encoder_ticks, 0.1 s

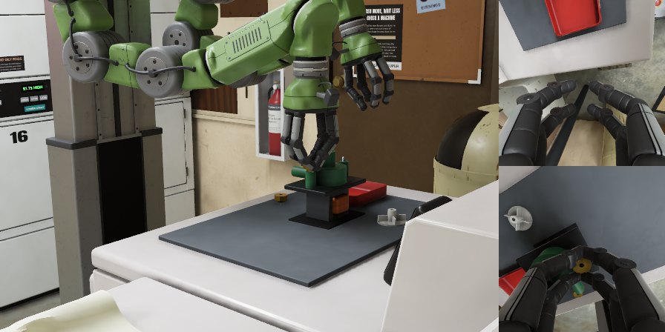R joints -16 17 52 46 65 -154 -164, 574 -59 123, 0 0 -100, -42 -91 0, 0, tips 19 -2 145, 18 4 145, -18 3 145, -18 -4 147. L joints 12 -28 86 73 120 149 93, 488 283 189, 30 6 -95, -92 27 -27, 16, tips 18 16 147, 18 -16 147, -18 -16 147, -18 16 147. Torso joints 788. Base. Camera 1282 -985 378, -66 72 -22, 74 68 -2
1868,2241,2642,2574,2792,291,186,0,19,-2,145,18,4,145,-18,3,145,-18,-4,147,2183,1727,3026,2878,3408,3738,3103,16,18,16,147,18,-16,147,-18,-16,147,-18,16,147,788,0,0,2048

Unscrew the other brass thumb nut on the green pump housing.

1868,2242,2642,2572,2793,290,186,0,18,5,141,18,-8,140,-18,-8,140,-18,11,139,2183,1727,3026,2878,3408,3738,3103,16,18,17,147,18,-16,147,-18,-16,147,-18,16,147,788,0,0,2048
